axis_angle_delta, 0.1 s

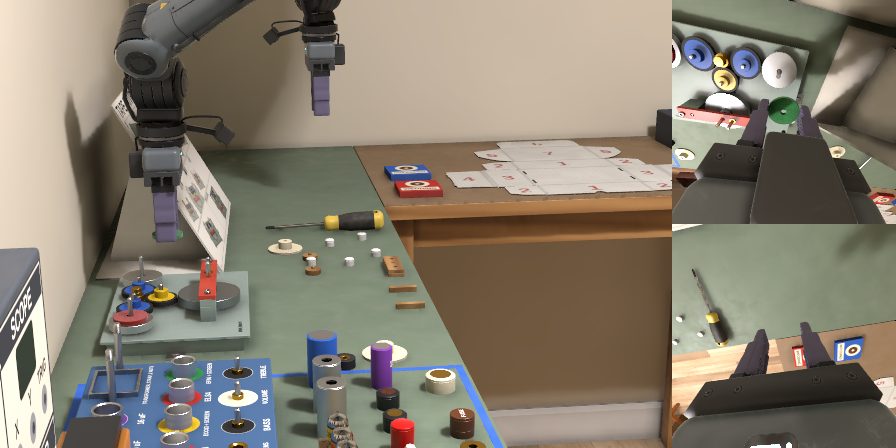R 143 -229 182, 0 0 -100, 1 -100 0, 46. L 397 275 99, 0 0 -100, 1 -100 0, 42. Base. Camera 267 1793 526, -7 -96 -27, -100 8 -2

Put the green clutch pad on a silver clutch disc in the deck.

right position: 0.0 0.0 0.0
left position: 3.0 1.3 -0.4; rotation: 0.86 -0.50 0.12 0.3; gripper: 3.3
